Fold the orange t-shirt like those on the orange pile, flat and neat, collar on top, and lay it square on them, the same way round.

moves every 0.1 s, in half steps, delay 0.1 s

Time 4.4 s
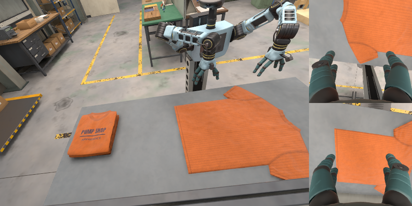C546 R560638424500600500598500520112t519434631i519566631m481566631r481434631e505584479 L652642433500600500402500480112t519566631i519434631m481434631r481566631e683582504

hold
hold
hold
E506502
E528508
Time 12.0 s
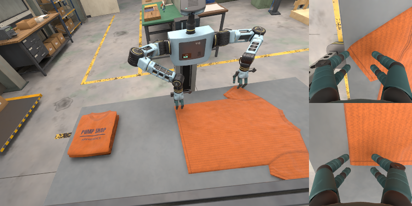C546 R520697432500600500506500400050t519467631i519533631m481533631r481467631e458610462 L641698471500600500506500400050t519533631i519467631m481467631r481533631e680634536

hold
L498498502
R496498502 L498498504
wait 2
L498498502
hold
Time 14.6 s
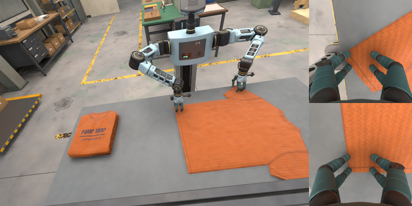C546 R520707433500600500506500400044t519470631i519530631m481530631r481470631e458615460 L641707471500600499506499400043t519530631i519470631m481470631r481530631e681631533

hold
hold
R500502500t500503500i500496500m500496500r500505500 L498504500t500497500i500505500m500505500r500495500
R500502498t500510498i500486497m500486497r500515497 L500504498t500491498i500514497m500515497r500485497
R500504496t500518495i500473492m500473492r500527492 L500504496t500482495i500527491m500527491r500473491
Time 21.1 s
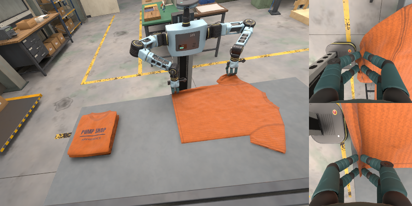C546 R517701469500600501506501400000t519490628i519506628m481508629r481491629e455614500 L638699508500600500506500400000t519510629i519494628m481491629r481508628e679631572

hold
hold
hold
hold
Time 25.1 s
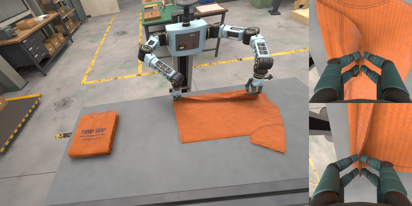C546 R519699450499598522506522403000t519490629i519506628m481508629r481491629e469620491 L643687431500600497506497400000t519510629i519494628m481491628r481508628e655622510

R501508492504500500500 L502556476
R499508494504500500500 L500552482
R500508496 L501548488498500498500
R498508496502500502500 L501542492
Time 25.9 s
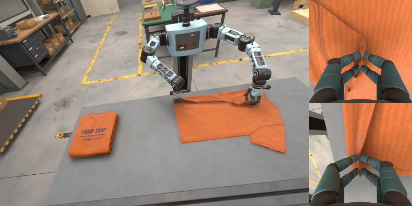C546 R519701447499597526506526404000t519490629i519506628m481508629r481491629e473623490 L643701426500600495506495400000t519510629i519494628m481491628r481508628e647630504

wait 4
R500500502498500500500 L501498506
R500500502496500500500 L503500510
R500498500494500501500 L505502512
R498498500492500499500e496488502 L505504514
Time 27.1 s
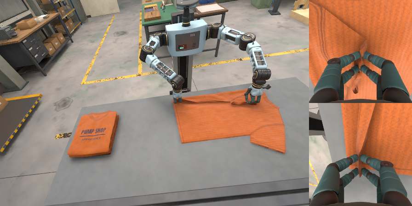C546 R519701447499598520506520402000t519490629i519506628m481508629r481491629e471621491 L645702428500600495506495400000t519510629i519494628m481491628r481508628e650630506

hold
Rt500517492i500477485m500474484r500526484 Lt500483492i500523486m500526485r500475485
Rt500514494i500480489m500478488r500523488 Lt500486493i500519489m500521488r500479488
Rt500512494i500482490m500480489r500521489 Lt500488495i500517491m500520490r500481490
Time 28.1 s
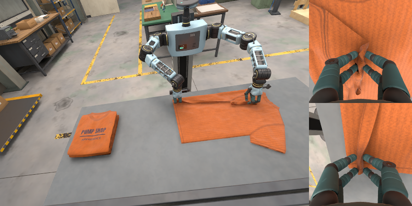C546 R519701447499598518506518402018t519482631i519516631m481517631r481483631e471621491 L646703429500600495506495400018t519518631i519483631m481484631r481517631e651629507

Ri500504500 Lt500503500i500496500
Lt500501500r500502500
hold
Rt500498500i500503500m500503500r500497500 Lt500502500i500498500m500497500r500502500
Rm500502500
Rt500498500i500502500m500502500r500498500 Lt500502500i500498500r500502500
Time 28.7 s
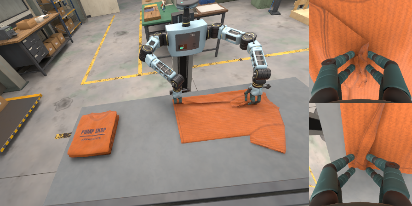C546 R519701447499598518506518402028t519478631i519522631m481522631r481478631e471621491 L646703429500600495506495400027t519522631i519478631m481478631r481522631e651629507

hold
Rt500497500i500503500m500503500r500497500 Lt500503500i500497500m500497500r500503500
hold
Ri500502500r500498500
hold
Rt500497500i500503500m500503500r500497500 Lt500503500i500497500m500497500r500503500
hold
Ri500502500
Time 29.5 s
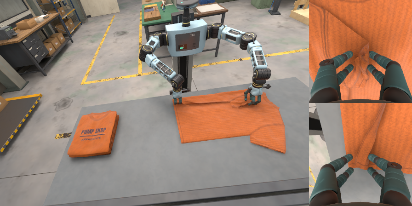C546 R519701447499598518506518402035t519474631i519525631m481526631r481474631e471621491 L646703429500600495506495400035t519526631i519475631m481474631r481525631e651629507

hold
Rt500498500i500503500m500503500r500497500 Lt500503500i500497500m500497500r500503500
Rt500498500
Lt500502500
hold
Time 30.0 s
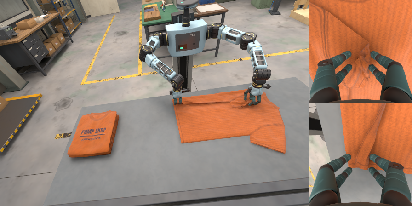C546 R519701447499598518506518402042t519471631i519529631m481529631r481470631e471621491 L646703429500600495506495400043t519530631i519471631m481471631r481529631e651629507

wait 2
R500500504490500499500 L498498502496500500500
R499502506480500498500 L496498502492500499500
R499504508470500499500 L494498504488500499500
R497504510466500497500 L494498504486498499500
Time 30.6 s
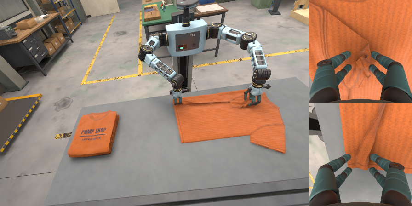C546 R519701447499599512506512401043t519470631i519530631m481530631r481470631e468619492 L645703429501600493506493400043t519530631i519470631m481470631r481530631e653629508

R499504510462500497500 L494498504484500499500
R499506510462500497500e469474519 L494498502484500499500
R501504510464500497500e475478516 L494498504484500499500
R499504508470498497500 L494498502486500499500
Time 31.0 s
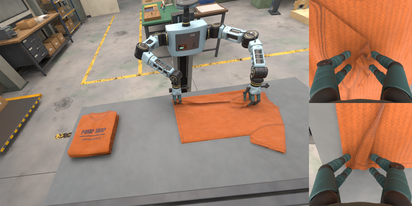C546 R519702447500600491506491401043t519470631i519530631m481530631r481470631e462615495 L645703429501599484506484401043t519530631i519470631m481470631r481530631e657628511

R500502502480500498500 L496498498
R499502494 L497498492492500501500
R501500488 L499498488494500501500
R501500484498500500500 L501498486494500501500
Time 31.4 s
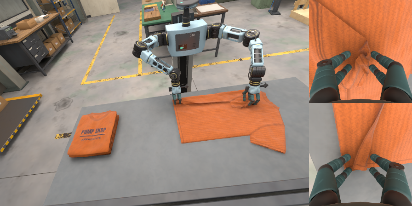C546 R519703447501598479506479402043t519470631i519530631m481530631r481470631e461615496 L644702428501598478506478403043t519530631i519470631m481470631r481530631e658628512

R500498482 L501498484492500499500
R500498480 L500498482492500499500
R500500478498500500500 L500498480492500499500
R500500476 L500496476492500499500
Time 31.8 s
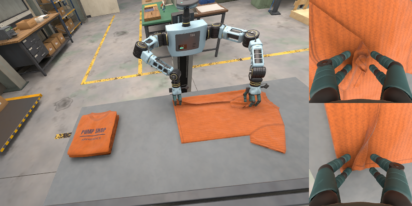C546 R519703444501598479506479402043t519470631i519530631m481530631r481470631e462615495 L644702425502597475506475403043t519530631i519470631m481470631r481530631e658628512

R500500474 L500496476490500499500
R500500474496500500500 L500496476490500499500
R502498472 L500496474488500499500
R502498472 L500496474488500499500
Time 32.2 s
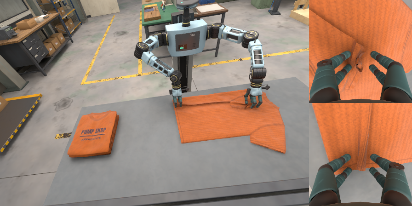C546 R519703440501598478506478403043t519470631i519530631m481530631r481470631e464616494 L645702421502596471506471405043t519530631i519470631m481470631r481530631e656629511

R502498472498500498500 L502496474488500499500
R500500472498500498500 L502496474490500499500
R500500472 L502498474490500499500
R502500472e521506490 L500498474490500501500
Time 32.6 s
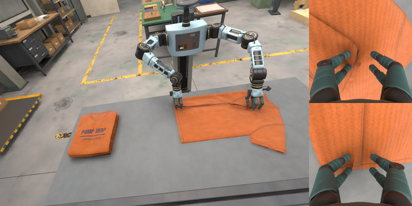C546 R520703434502597477506477403043t519470631i519530631m481530631r481470631e466618493 L645702416502593464506464407044t519530631i519470631m481470631r481530631e654630509

R502500472496500500500 L500498476490500499500
R502500474 L500496476490500499500
R500500476 L502496478490500499500
R500498478 L500496478490500499500
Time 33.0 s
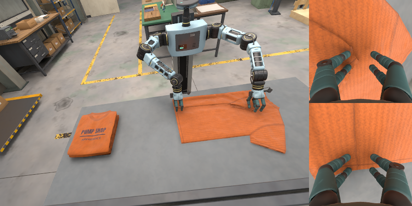C546 R520703430501597476506476403043t519470631i519530631m481530631r481470631e468618492 L645702412503592460506460409044t519530631i519470631m481470631r481530631e652631508

R500498478 L500498480
R500498480 L500498482492500501500
R500500482498500500500 L499498484492500501500
R501498486 L501496488
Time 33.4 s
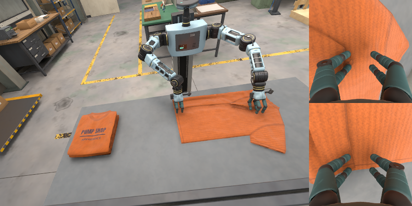C546 R520703425501597475506475403043t519470631i519530631m481530631r481470631e471620491 L645702407503590456505455411044t519530631i519470631m481470631r481530631e650632506

R501490488 L499488490494500499500
R501480490 L499480492
R499472488 L499470492496500498500
R499464488 L499464492
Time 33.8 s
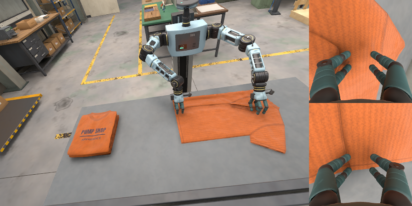C546 R521702423501597475506475403043t519470631i519530631m481530631r481470631e472620490 L646700405503588453505453412044t519530631i519470631m481470631r481530631e649632506

R499462486498500498500 L499462492496500500500
R499460486 L499462492496500500500
R499464488 L499464492
R501468490 L499468492496500500500
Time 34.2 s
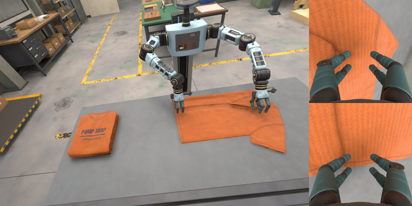C546 R520696421502597474506474404043t519470631i519530631m481530631r481470631e472618491 L646694403503587451505451413044t519530631i519470631m481470631r481530631e649630505

R501478494 L498478496
L498488500
hold
hold
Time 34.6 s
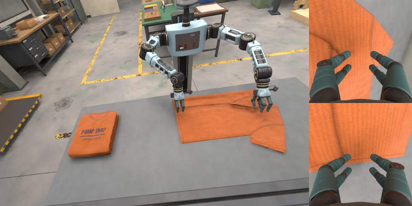C546 R521692419502597474506474404043t519470631i519530631m481530631r481470631e472617491 L646691402503587450505450414044t519530631i519470631m481470631r481530631e649629505

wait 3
L498498504
hold
hold
L504498520504500500500
L507500536508500499500
L512502551514500501500
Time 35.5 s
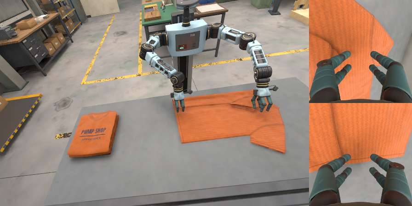C546 R521692419502597474506474404043t519470631i519530631m481530631r481470631e472617491 L646691404503587452505451413044t519530631i519470631m481470631r481530631e651629506

L515504561516500501500
L516508565520500500500
L516510567522500500500
L516514567524500502500
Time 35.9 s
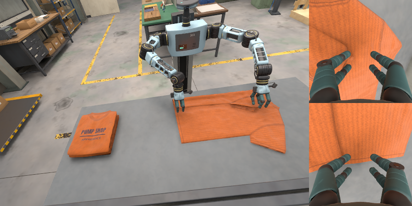C546 R521692419502597474506474404043t519470631i519530631m481530631r481470631e472617491 L648692412503591459506459409044t519530631i519470631m481470631r481530631e655627510

L516516565524500502500
L515520561526500502500
L515522557526500502500
L510524551526500502500e495500492
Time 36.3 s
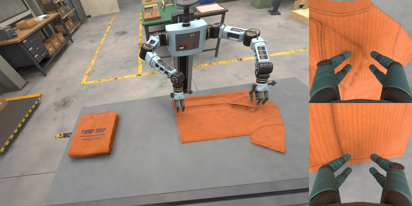C546 R521692419502597474506474404043t519470631i519530631m481530631r481470631e472617491 L652696424502596473506473404044t519530631i519470631m481470631r481530631e659627514

L510526543526500502500
L507528536524500502500
L507528530524500502500
L504528524522500500500
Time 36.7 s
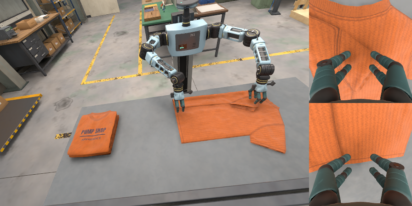C546 R521692419502597474506474404043t519470631i519530631m481530631r481470631e473617491 L653701430501599487506487401044t519530631i519470631m481470631r481530631e658628512

L502528520520500500500
L501526514518500500500
L499522510514500501500
L501514506510500501500
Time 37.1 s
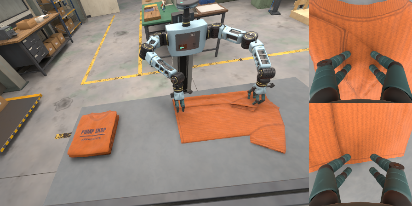C546 R521692419502597474506474404043t519470631i519530631m481530631r481470631e473617491 L654705433500600498506498400044t519530631i519470631m481470631r481530631e654631509

L498506504
hold
hold
hold
L499500506
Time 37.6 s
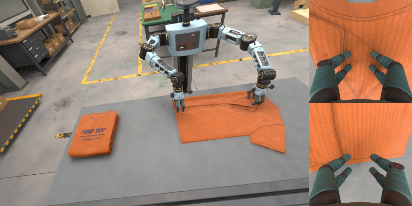C546 R521692419502597474506474404043t519470631i519530631m481530631r481470631e473617491 L654706433499600500506500400044t519530631i519470631m481470631r481530631e652631507

L499500510
L499500514
L499500516
L500500518i500499500
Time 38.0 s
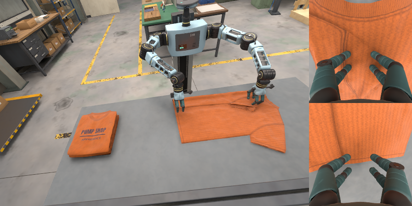C546 R521692419502597474506474404043t519470631i519530631m481530631r481470631e473617491 L654706434500600500506500400043t519530631i519471631m481470631r481530631e654631509

L500498518
L500498520
L500498520
L498500520
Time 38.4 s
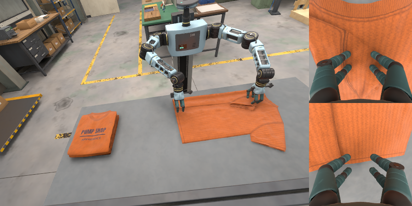C546 R521692419502597474506474404043t519470631i519530631m481530631r481470631e473617491 L654706437500600500506500400043t519530631i519470631m481470631r481530631e657630511

L498500520
L498500520i500498500
L500500518
L499500516
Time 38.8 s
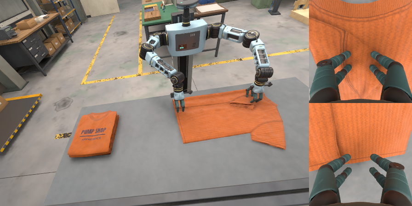C546 R521692419502597474506474404043t519470631i519530631m481530631r481470631e473617491 L654706440500600500506500400044t519530631i519470631m481470631r481530631e659629514

L499500514
Lr500499500
hold
hold
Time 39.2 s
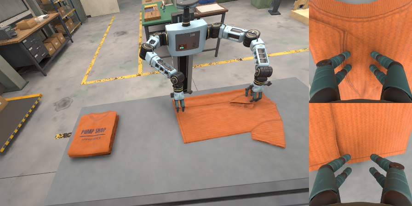C546 R521692419502597474506474404043t519470631i519530631m481530631r481470631e473617491 L654706441500600500506500400044t519530631i519470631m481470631r481530631e660629515

hold
L498492500i500498500m500498500r500500499
L498484498t500502500i500497500m500497500r500501500
L498476494
L497472488t500502500r500502500
L496472480
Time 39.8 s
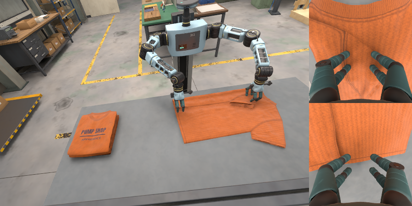C546 R521692419502597474506474404043t519470631i519530631m481530631r481470631e473617491 L654704440500600500506500400048t519532631i519468631m481468631r481531631e660628514

L496474474t500502500m500499500r500502500
L495478466t500501500
L495482462t500502500i500499500m500498500r500502500
L494488456
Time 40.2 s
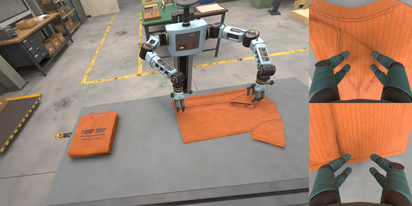C546 R521692419502597474506474404043t519470631i519530631m481530631r481470631e473617491 L653700436499600500506500400050t519533631i519467631m481467631r481533631e655628510

L494492454t500502500i500498500m500498500r500502500
L494496454
L495498460
L496500474
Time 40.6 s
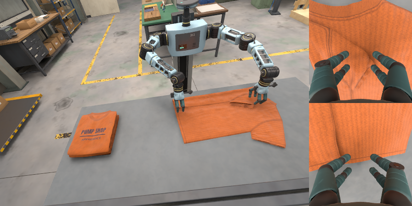C546 R521692419502597474506474404043t519470631i519530631m481530631r481470631e473617491 L653699428499600501506501400053t519535631i519466631m481466631r481534631e643631502

hold
L498498500
hold
hold
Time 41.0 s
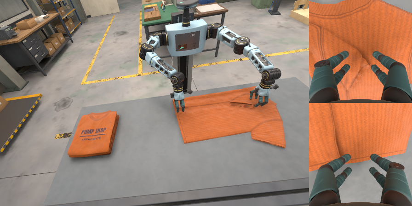C546 R521692419502597474506474404043t519470631i519530631m481530631r481470631e472617491 L653699425499600500506500400053t519535631i519465631m481465631r481535631e638632500

hold
R498500502
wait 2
L497496508
hold
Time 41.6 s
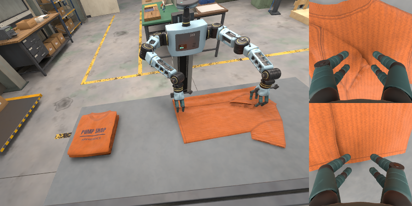C546 R521692419502597474506474404043t519470631i519530631m481530631r481470631e472617491 L653699425500600500506500400053t519535631i519465631m481465631r481535631e639632500

hold
hold
hold
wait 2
L497498508 B501500500
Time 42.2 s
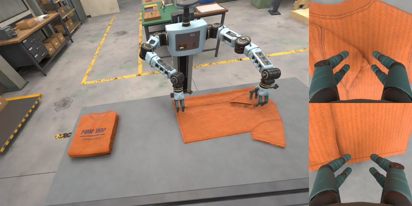C546 R521692419502597474506474404043t519470631i519530631m481530631r481470631e472617491 L652699425500600500506500400053t519535631i519465631m481465631r481535631e640632500

L497498510 B502501500
L497498512 B503501500
L497500512 B504501500
L495500514 B505501500
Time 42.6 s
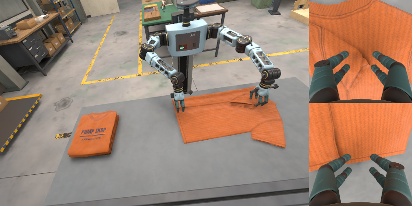C546 R521692418502597474506474404043t519470631i519530631m481530631r481470631e473617490 L653699425500600500506500400053t519535631i519465631m481465631r481535631e643631500

L493498517 B505501500
L494498519 B506501500
L494496521 B507502500
L494498523 B508502500
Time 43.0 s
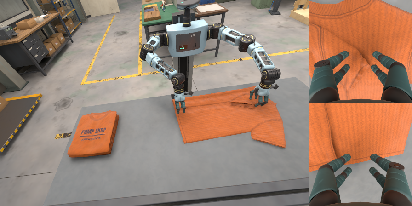C546 R522692416502597474506474404043t519470631i519530631m481530631r481470631e473617488 L652699425500600500506500400053t519535631i519465631m481465631r481535631e647630501

L492498523 B508502500
L492498527 B509502500
L490496527 B509503500
L490498529 B510503500
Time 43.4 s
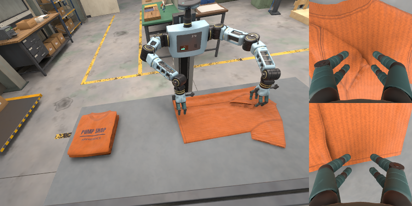C546 R523692412502597474506474404043t519470631i519530631m481530631r481470631e475617483 L652699425500600500506500400053t519535631i519465631m481465631r481535631e655628500

L491498531 B511503500
L491500533 B512503500
L489500533 B512503500
L489498533 B513503500
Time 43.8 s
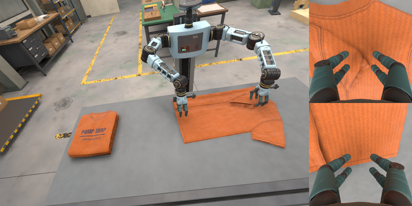C546 R525693407502597474506474404043t519470631i519530631m481530631r481470631e476617479 L653699425500600500506500400053t519535631i519465631m481465631r481535631e661627500

L487498535 B513503500
L487498537 B514504500
L487498539 B514504500
L487498539 B515504500
